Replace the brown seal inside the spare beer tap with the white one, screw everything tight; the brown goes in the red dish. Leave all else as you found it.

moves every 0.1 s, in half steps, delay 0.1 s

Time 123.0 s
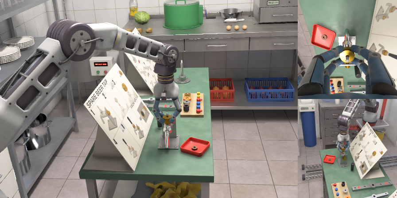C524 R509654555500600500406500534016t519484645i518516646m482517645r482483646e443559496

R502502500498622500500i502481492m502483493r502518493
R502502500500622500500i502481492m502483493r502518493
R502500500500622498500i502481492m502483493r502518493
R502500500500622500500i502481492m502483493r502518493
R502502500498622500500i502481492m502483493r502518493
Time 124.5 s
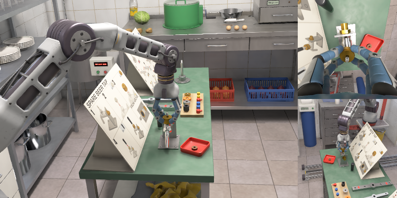C524 R509654555500600501590501457016t519483646i518515646m482516645r482483646e443560496

R500500500498622498500i502482493m502483493r502518493
R500500500498622498500i502482493m502483493r502518493
R500500500498622500500i502482493m502483493r502518493
R500500500500622500500i502482492m502483493r502518492
R500500500500618500500i502482493m502483493r502518493
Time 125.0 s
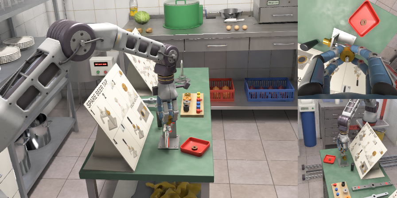C524 R509654555500600500505500400016t518484646i518515646m482516645r482483646e443559496

R500500500498596500500i502482493m502483493r502518493
R500500500498570500500i502482493m502483493r502518493
R500500500498538500500i502482492m502483492r502518492
Ri502482492m502483492r502518492
Ri502482492m502483492r502518492
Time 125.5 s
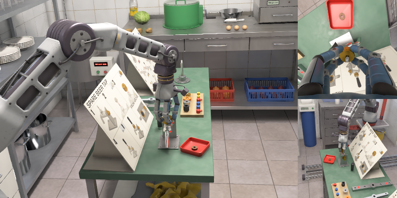C524 R509654555500600500444500417016t518484646i518515646m482517645r482483646e443560496

Ri502482493m502483493r502518493
Rt499509497i502486495m502487495r502514495
Rt500503499i501495499m501495499r501505499
Rt500499500i500501500m500501500r500499500
hold
R500502500500496500500t500499500
R500502500502488500500t500499500i500501500m500500499r500499500
R500500500502476500500t500497500i500503500m500503500r500497500
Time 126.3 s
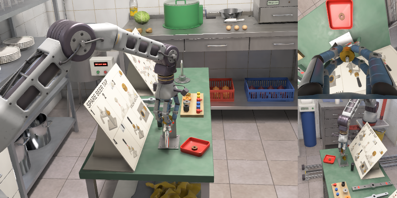C524 R509654555500600500448500415021t519482646i518518647m482518646r482481646e443559496

R502500500500454500500t500493500i500508500m500507500r500493500
R500500500500430500500t500491500i500509500m500509501r500493500
R500500500500406500500t500495500i500506500m500508501r500495500
R500500500500390500500m500503501r500498500
R500500502500380500500m500499500
